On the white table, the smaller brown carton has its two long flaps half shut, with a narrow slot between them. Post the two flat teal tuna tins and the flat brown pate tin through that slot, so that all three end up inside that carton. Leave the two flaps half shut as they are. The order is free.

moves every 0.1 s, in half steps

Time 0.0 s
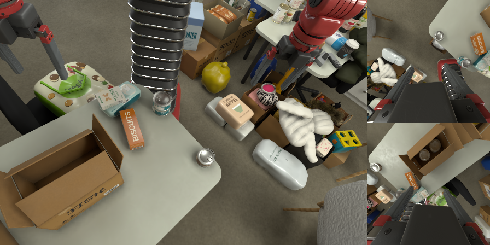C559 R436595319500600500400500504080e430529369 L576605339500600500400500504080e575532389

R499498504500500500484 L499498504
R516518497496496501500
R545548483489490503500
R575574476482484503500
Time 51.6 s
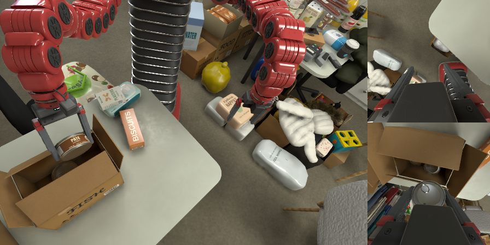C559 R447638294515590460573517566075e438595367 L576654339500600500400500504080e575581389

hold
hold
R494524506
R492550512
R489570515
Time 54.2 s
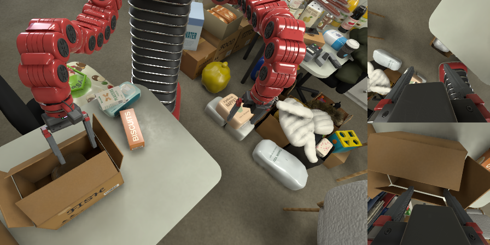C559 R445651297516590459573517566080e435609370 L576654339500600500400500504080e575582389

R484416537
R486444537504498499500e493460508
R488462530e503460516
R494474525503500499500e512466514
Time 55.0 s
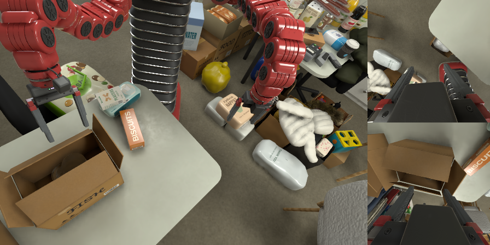C559 R441636306516590459573517566080e434599376 L576654340500600500400500504080e575582389

R487468534e524462524 L499498502
R483458545e533450534
R487464540e531458529
R493482527
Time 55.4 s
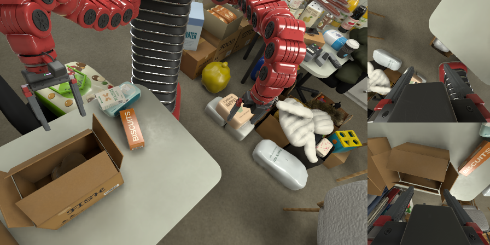C559 R439631312516590459573517566080e438592381 L576654340500600500400500504080e575581389

hold
R497498503
hold
hold
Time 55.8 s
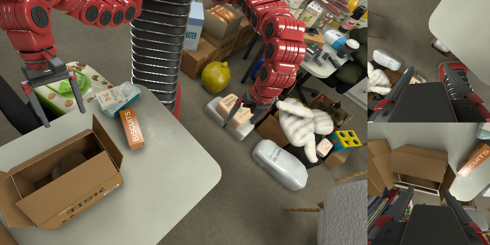C559 R439630313516590460573517566080e439592382 L576654339500600500400500504080e575581389

hold
hold
R497498501
hold
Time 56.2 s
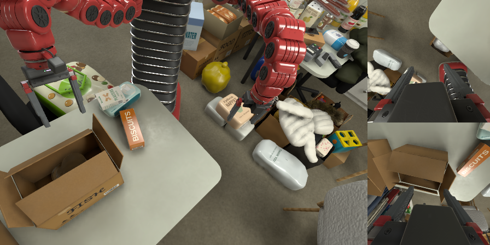C559 R439630313516590460573517566080e439591382 L576654340500600500400500504080e575581389

hold
hold
hold
hold
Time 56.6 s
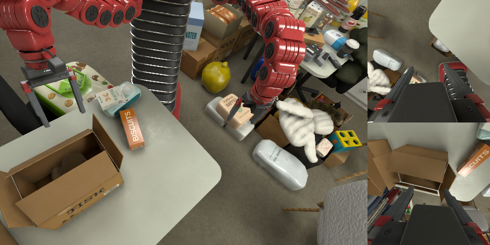C559 R438630313516590460573517566080e439591382 L576654339500600500400500504080e575581389

done
